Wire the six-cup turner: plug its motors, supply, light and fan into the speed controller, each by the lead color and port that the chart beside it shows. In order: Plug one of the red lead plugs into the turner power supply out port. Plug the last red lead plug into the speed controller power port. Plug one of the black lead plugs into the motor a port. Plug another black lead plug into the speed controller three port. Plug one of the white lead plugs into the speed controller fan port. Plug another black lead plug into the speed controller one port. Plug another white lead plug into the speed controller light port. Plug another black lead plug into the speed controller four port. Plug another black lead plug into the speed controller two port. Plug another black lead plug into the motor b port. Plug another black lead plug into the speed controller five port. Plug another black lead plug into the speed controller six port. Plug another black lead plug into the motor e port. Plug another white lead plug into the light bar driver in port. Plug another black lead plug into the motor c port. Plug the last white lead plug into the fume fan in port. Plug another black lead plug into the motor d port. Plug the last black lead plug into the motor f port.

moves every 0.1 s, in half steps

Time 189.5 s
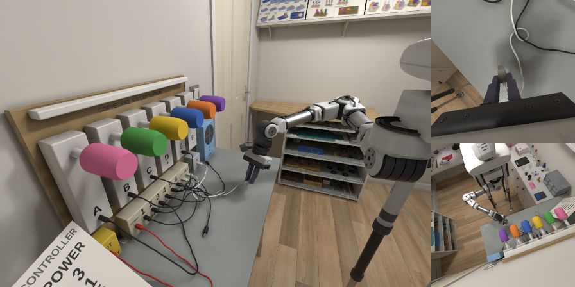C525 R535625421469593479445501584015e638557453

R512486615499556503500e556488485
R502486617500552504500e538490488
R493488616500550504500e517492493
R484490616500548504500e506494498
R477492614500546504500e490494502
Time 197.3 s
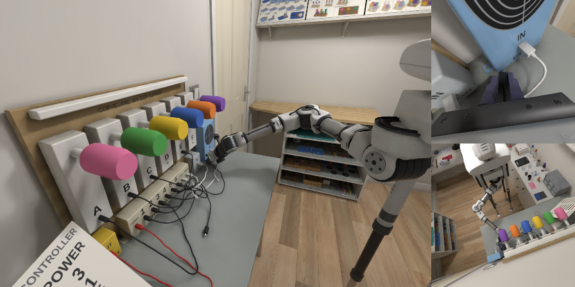C525 R489637483454570555577500564023e601566453

hold
R500500500
R500500500500500500477
hold
hold
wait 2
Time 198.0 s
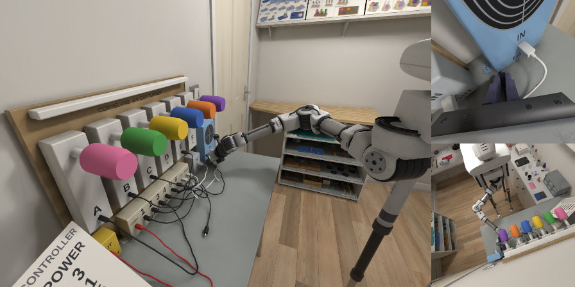C525 R489637483454570555577500564012e601566453

hold
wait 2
R507484491498494501500
R516464480494488501500
R527442467489480505500
R531430450482474510500e576452505
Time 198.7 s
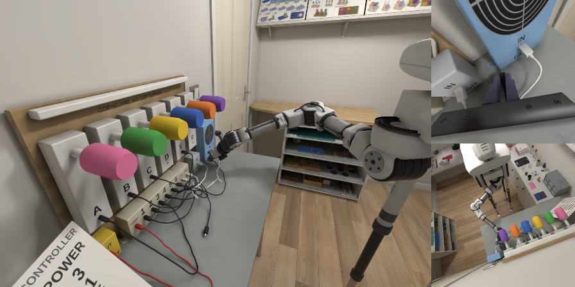C525 R492630479449571548571504570012e608562454

R533424434474470515500e590452501
R531426419467468520500e592468497
R528434408465470524500e587488495
R522442399463474527500e576500494
R517452393465478524500e563512495
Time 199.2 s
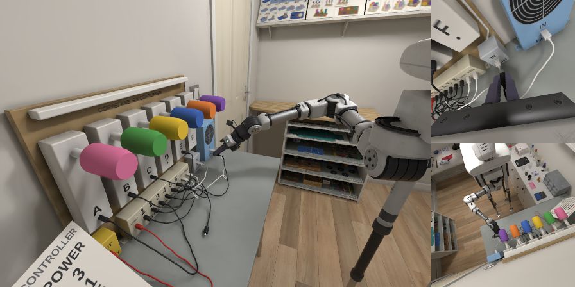C525 R500612457428568513548536580012e630555454

R511460389466482523500e549524497
R497466386469488520500e524530501
R480470387471492519500e495536504
R462476392474494515500
R449480400476496515500
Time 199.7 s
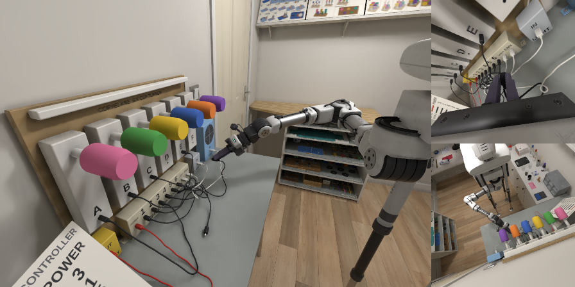C525 R497603428417554489531563571012e634563454

R432486418479498511500e430558510
R419492437481500510500e417556505
R408502468484502509500e413546500
R406508494487502506500
R420512512493500503500
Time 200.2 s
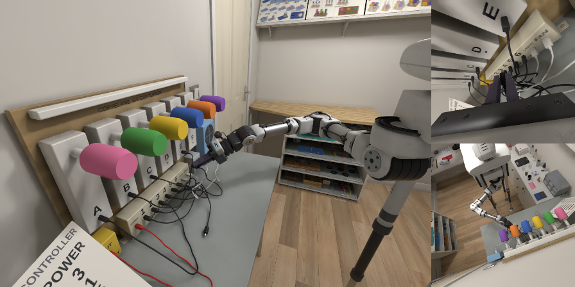C525 R476602415413545480526576559012e613575455

R440510517494500502500
R469506513498500501500
R491502508
R500500504
hold
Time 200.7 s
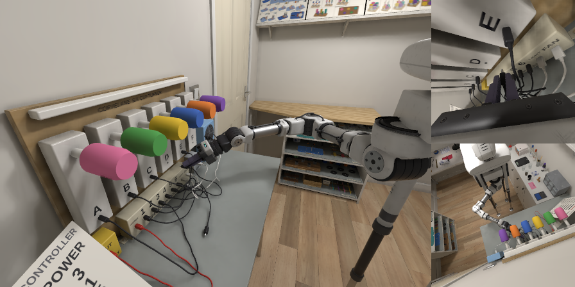C525 R468603418412544479525578558012e606576454

hold
hold
R494496496e488488498
R485490491499498498500e484484498
R477482486e471480499
R473478483499498498500
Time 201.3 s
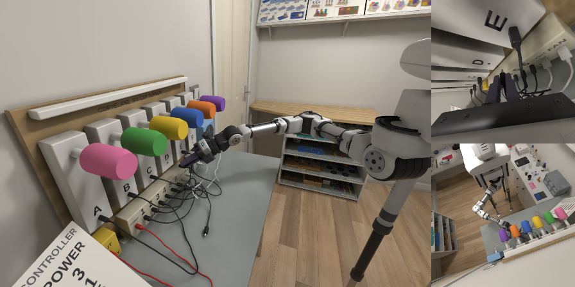C525 R465601416413544478525578558012e602573454

R471478484499498498500
R473480488
R475486493
R478492499498498501500
R482496503
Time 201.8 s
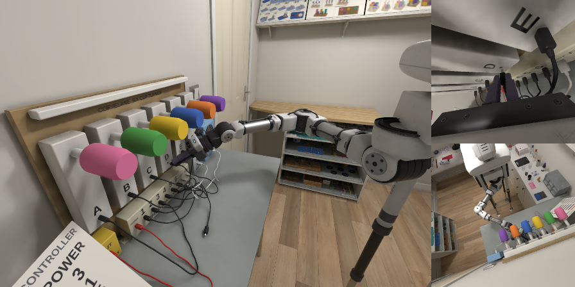C525 R458597413414545477525578558012e595570452

R483500507500500500500
R482502508
R480502509e485494496
R478502509
R480502509
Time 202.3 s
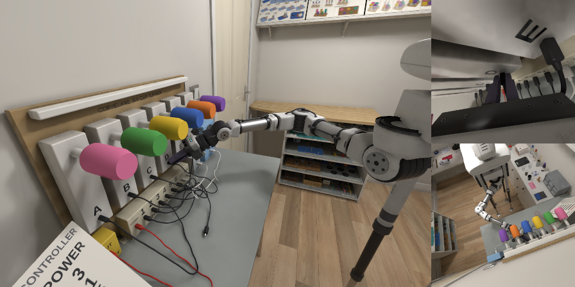C525 R455597415414546476525578558012e593569451

R483502507
hold
hold
R493502503
R500502500
R502502499
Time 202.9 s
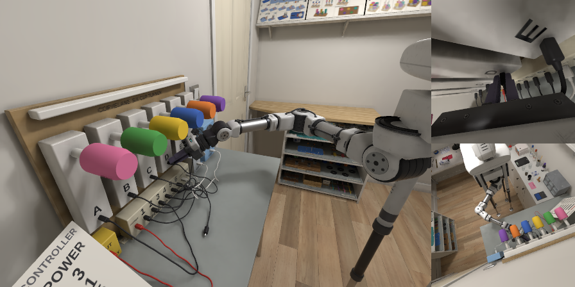C525 R455597415414545476525578558012e593570451

hold
hold
R500500500499500498513
R498500501
hold
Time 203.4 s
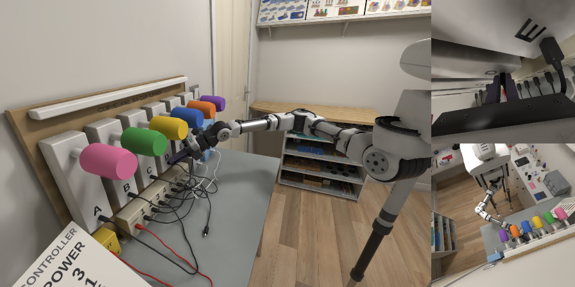C525 R455597415414545477525578558012e593570451

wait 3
R500500500
hold
hold
R516496502
R533492506499498503500
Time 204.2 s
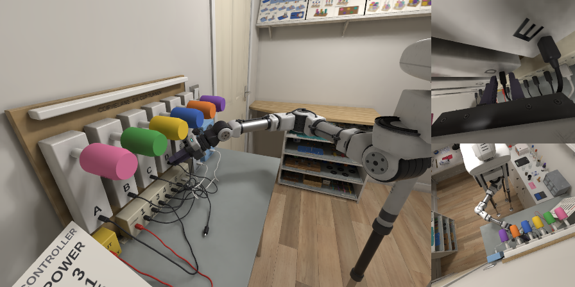C525 R457597415414545477525578558025e594570452

R551486507498496501500e549494514
R564486501501492497503
R580490488511486489500
R589498473520478481500e551460507
R589504460528470475500e536452502
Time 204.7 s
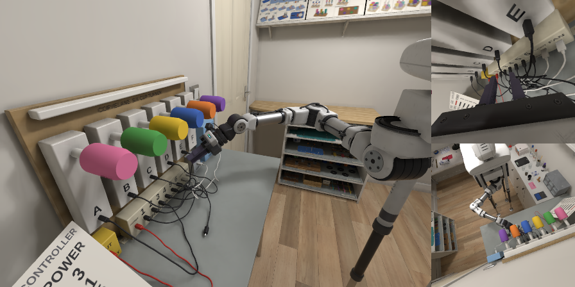C525 R477595412422555471524570567028e608565455

R584512451532464473500e519456498
R565518448531458476500e498466496
R548526449530454478500
R534530448529452481500
R528530449529450486500
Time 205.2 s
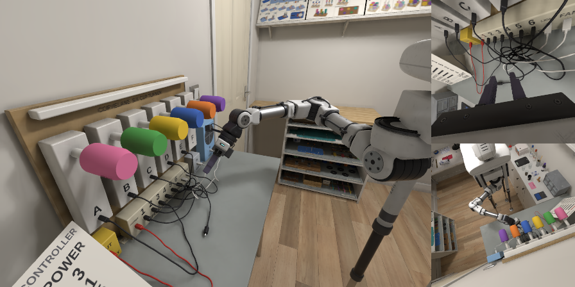C525 R491601399447577464503544590028e607558454

R525530448529450487500
R526532450530450489500e454486489
R524532450530450494500e455482487
R520534455527448497500e455492487
R512536458526446500500e452500486
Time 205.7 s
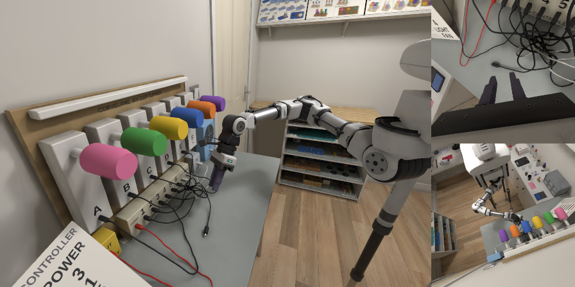C525 R497609386468589466462521590028e595556451

R503538462522446501500e450508484
R496540465520446502500e450514484
R492542466519446505500e449518483
R490542467516444506500e454520483
R489544470514444507500
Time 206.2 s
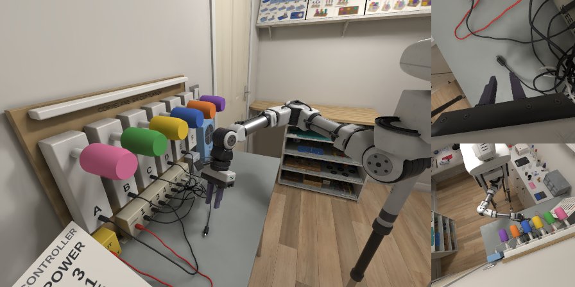C525 R496619378480593469425506566028e582559447

R483544477511444506500
R477544482506444504500
R475540487503452501500e461534480
R479532492501464502500e465522480
R488516497501480502500
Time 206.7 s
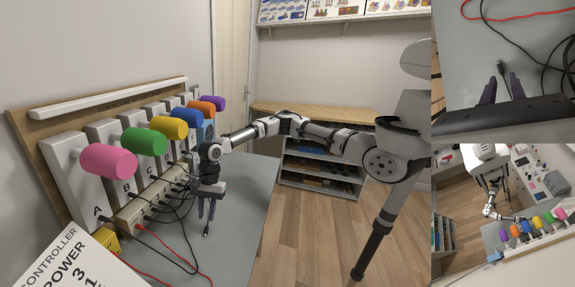C525 R490630373492594467403500525028e571568441

hold
hold
R500500500500500500500
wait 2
R501504497494498496497
R501510493489496494500
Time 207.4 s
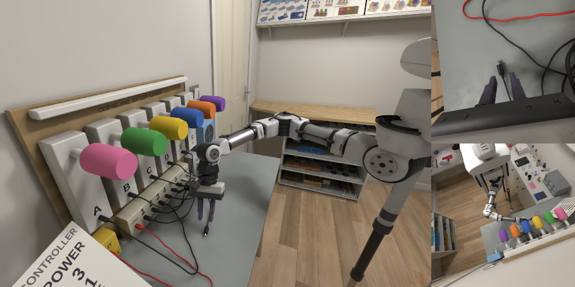C525 R490631373494593465403502522028e571569441

R502518488486494493500
R503522486488494492500
R501524487493496494500
R499524487497498497500
R500520489
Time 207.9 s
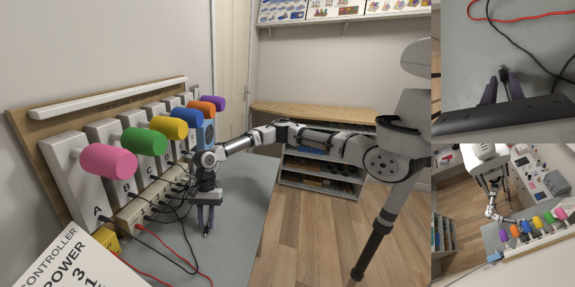C525 R490636370500591457402509518025e569576439

R501514493
R501508497
hold
hold
R500498500500500500475
hold
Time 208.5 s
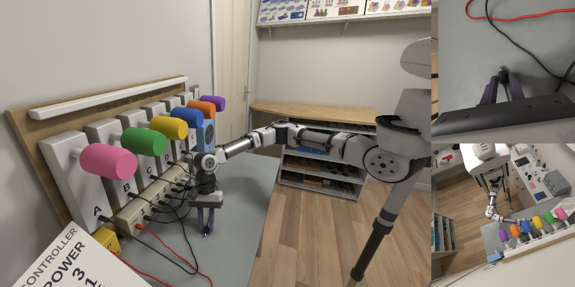C525 R491638369500591458402509518025e568578439

R500500500
hold
hold
hold
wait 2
R510486502501510502500e514484512
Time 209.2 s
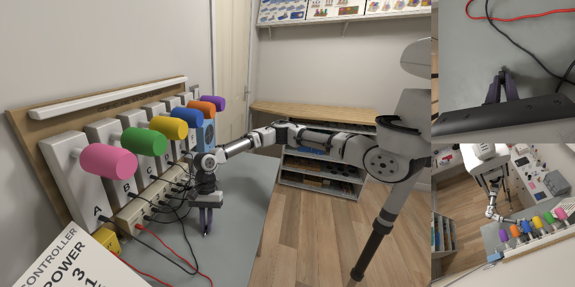C525 R491638369500591458402508519012e568578439

R521468508504522505500e535466526
R532452519506536504500e549452533
R539442529505546502500e561446535
R541446539501554497500e569448534
R538450549495556493500e572456530
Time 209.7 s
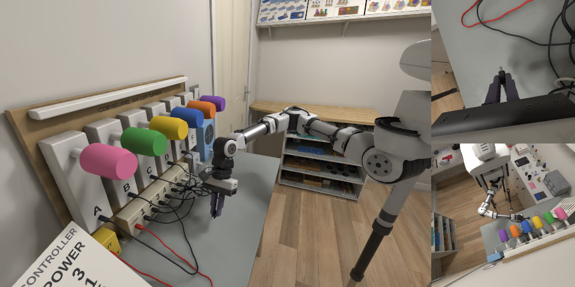C525 R500625376483592464417506555012e582566447

R536458554490556491500e575468527
R532462560489556489500
R529466564486556488500
R526466567483556490500
R520468572479556492500e578492514
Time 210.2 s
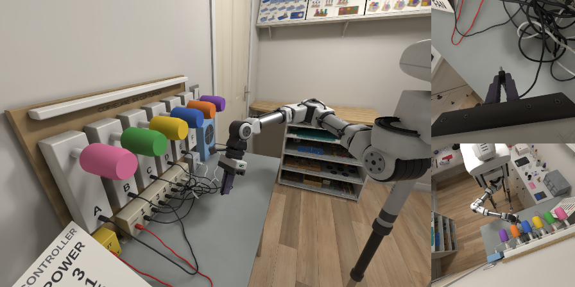C525 R508615393473589464456521587012e602560453

R514468574477554492500e574490510
R508470579475554493500
R501474584474552496500
R495476591473550498500
R493478595472548501500e553518501
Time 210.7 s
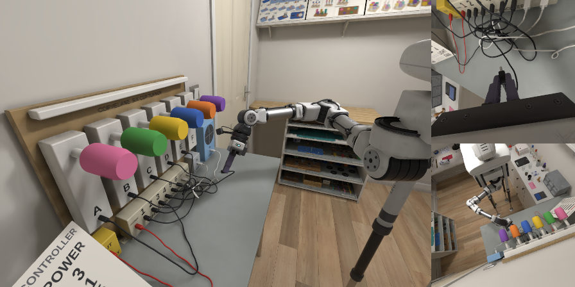C525 R508608415458582460501544590012e620562455

R490482598473544503500e544524501
R484486600474540505500e530528500
R477492599476532506500e513536501
R472496597477528508500e501536502
R464496594479522507500
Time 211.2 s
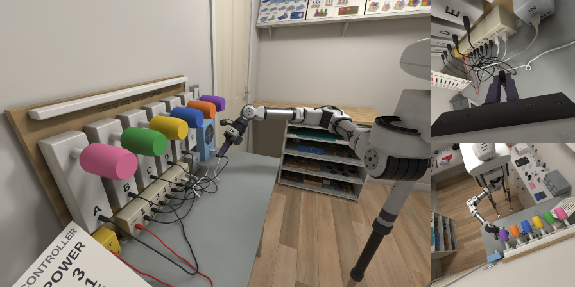C525 R503605441442570458525564573012e626569455

R457500592482516508500
R448500587485512506500
R448502581487510506500e436522499
R454498565491506504500e442508497
R462498549494504502500e448502496
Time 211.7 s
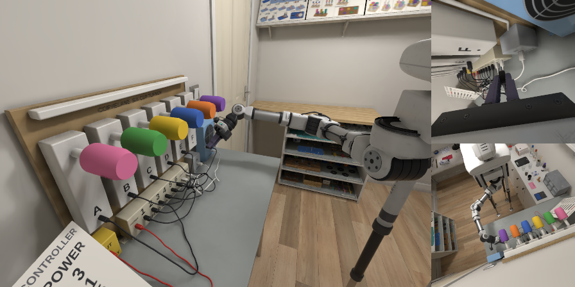C525 R490605461435561455527574562012e613577455

R479498527
R492498508
R498498501501500502500
R500500500
hold
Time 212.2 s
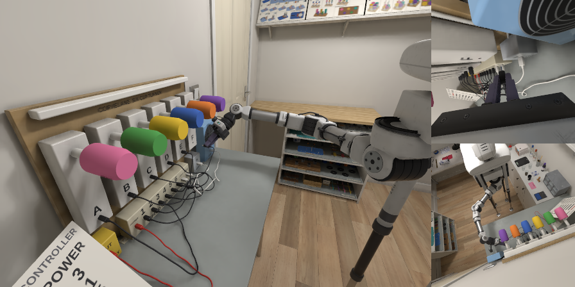C525 R488604463434561455527574561012e609577455

hold
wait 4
R494494496
R488490492
R481484486499498498500
R480482483
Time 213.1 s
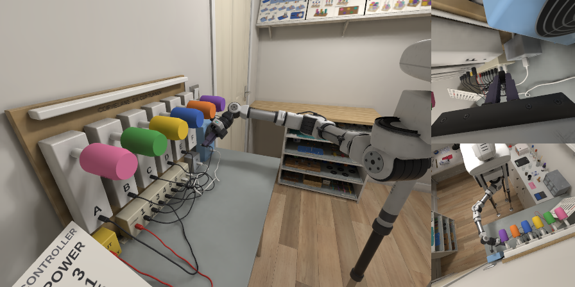C525 R485602461435561454527574561012e607576454

R477480482499498498500
R477480482499498498500
R477484486
R479488492
R482494499
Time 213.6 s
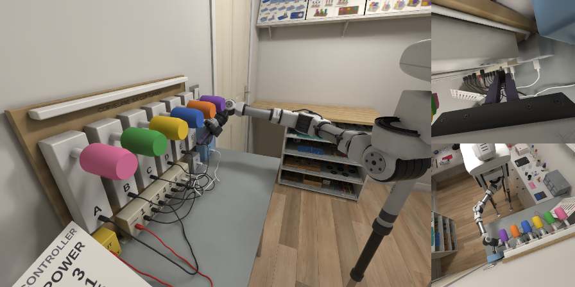C525 R480598458436561453527574561012e601573453

R484498503
R485500506e481490497
R485500506
R482500508
R482500508
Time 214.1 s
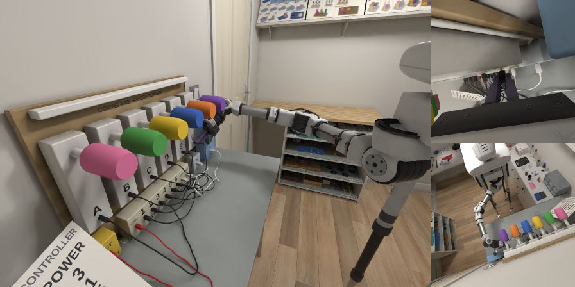C525 R477598459437562452527574561012e596572452

R480500509
R482502508501502502500
hold
hold
R493502503
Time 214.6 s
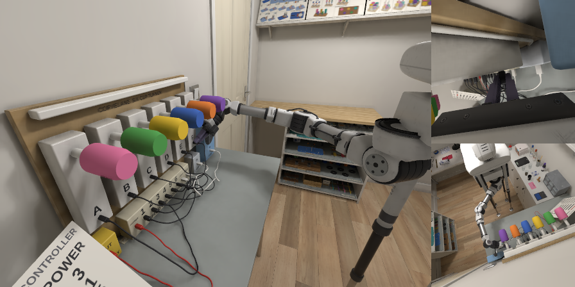C525 R476598459438562452527574561012e594572452

R500502500
R502502499
hold
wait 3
R500502500500500500513
R498502501
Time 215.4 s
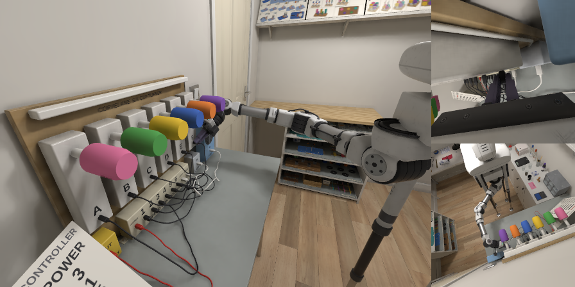C525 R476598459436561453526575561012e596572452

hold
hold
hold
hold
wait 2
R509490507
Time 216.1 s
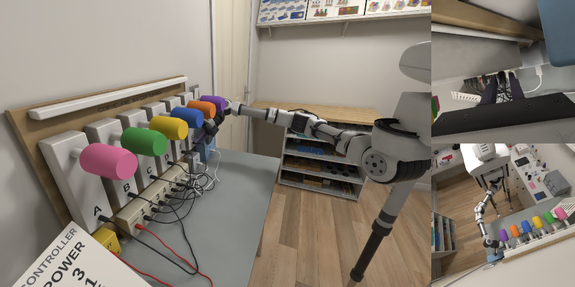C525 R476598459436561453527574561025e596572452

R522482515
R540476518504500498500
R556480515508500499515
R576488511516500497500e586476513
R594498506523500497500e603478512
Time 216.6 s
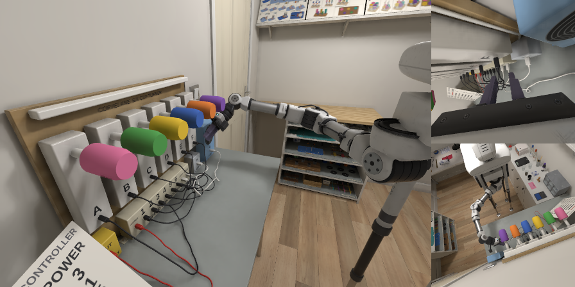C525 R490594463437566459528568567025e607569455

R602506500524500496500e615480505
R605510496524500496535e612476498
R606514494525498493500e609474490
R607514491525498492500e602476485
R606514487523498492500e602478478
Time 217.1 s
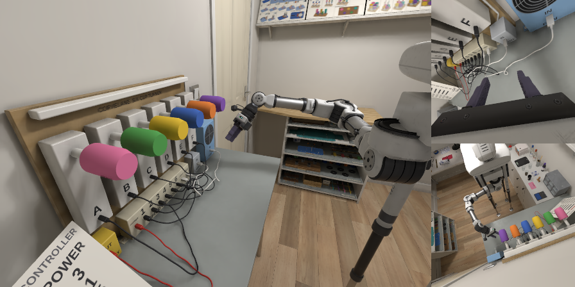C525 R518597461440576476531550581060e637563454

R607518485522496491500e595478472
R605518486521494489500e591480468
R599518488519496490500e585482464
R582514489517496493500e570484466
R563512490512496493500e554490473
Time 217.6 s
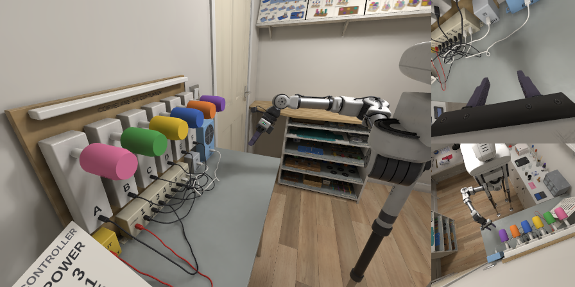C525 R543601458447584488531532590060e660558445

R534506494e529496486
R513502499e508494494
Re502500499
R499500503500500500500
R498500501
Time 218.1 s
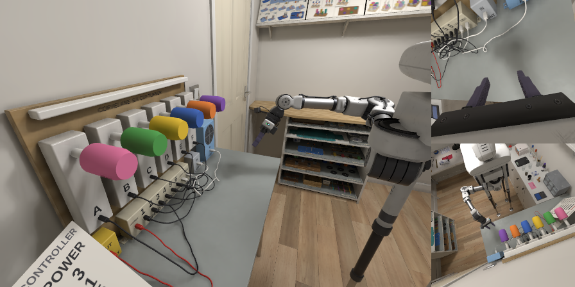C525 R546601457448585489530531590060e664557443

hold
hold
hold
hold
hold
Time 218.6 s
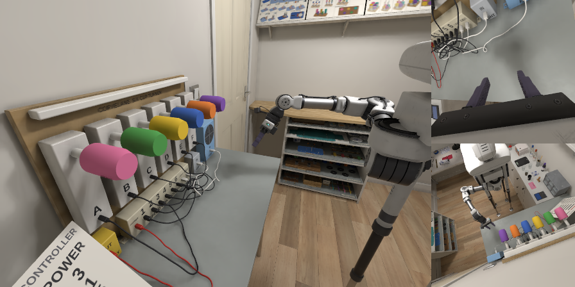C525 R546602457448585489530531590060e664557443

hold
